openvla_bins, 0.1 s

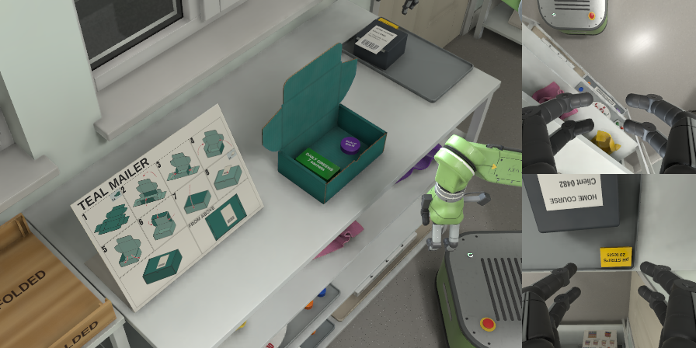R 416 -536 2105, 0 65 76, -73 -52 45, 82, tips 19 -49 147, 18 49 147, -18 49 147, -18 -49 147. L 386 133 1502, 1 65 76, 1 76 -65, 37, tips 18 27 131, 18 -26 131, -18 -26 131, -18 27 131. Base. Camera 1370, 0 -65 -76

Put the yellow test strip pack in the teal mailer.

124 136 139 128 128 127 167 128 128 128 128 128 128 128 128 128 128 128 128 128 128 128 128 128 128 75 128 128 128 128 128 128 128 128 128 128 128 128 128 128 128
